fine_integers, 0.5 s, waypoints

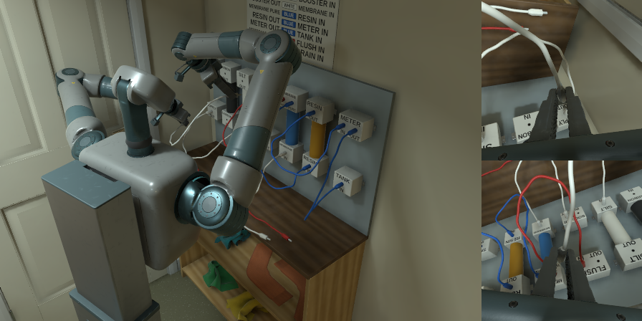R 550 98 484, 62 -18 -76, 58 76 29, 14. L 625 424 253, 65 29 -70, -11 95 29, 14. Base. Camera -527 -753 1042, 68 52 -52, 59 -80 -2
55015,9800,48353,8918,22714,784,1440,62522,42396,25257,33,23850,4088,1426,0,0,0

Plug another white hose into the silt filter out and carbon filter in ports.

64916,15197,47615,5158,23263,3148,36,73881,36331,22686,4495,23492,3466,25,22,-11,-3
